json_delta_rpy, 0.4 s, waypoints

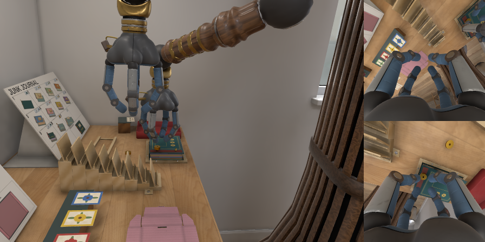R 533 -41 97, 0 -1 -100, -14 -99 1, 36, tips 0 -28 179, 27 0 179, 0 28 179, -28 0 179. L 540 197 266, 0 0 -100, 30 -95 0, 36, tips 0 28 179, 28 0 179, 0 -28 178, -27 0 179. Base. Camera 318 795 434, 15 -94 -30, -98 -18 6

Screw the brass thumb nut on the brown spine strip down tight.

{"right": {"position": {"x": 3.3, "y": 6.8, "z": -19.9}, "rotation": {"roll": 0.3, "pitch": -0.3, "yaw": -0.1}, "thumb": {"thumb_x": 0.0, "thumb_y": 0.6, "thumb_z": -0.1}, "index": {"index_x": -0.1, "index_y": 0.0, "index_z": 0.0}, "middle": {"middle_x": 0.0, "middle_y": 0.1, "middle_z": 0.1}, "ring": {"ring_x": 0.0, "ring_y": 0.0, "ring_z": 0.1}}, "left": {"position": {"x": 0.4, "y": 3.9, "z": 3.1}, "rotation": {"roll": 0.3, "pitch": 0.2, "yaw": 0.0}, "thumb": {"thumb_x": 0.0, "thumb_y": 0.1, "thumb_z": 0.0}, "index": {"index_x": -0.4, "index_y": 0.0, "index_z": -0.9}, "middle": {"middle_x": 0.0, "middle_y": -0.1, "middle_z": 0.0}, "ring": {"ring_x": 0.1, "ring_y": 0.0, "ring_z": -0.2}}, "base": {"forward": 0.5, "left": 0.0, "turn_left": 0.0}}
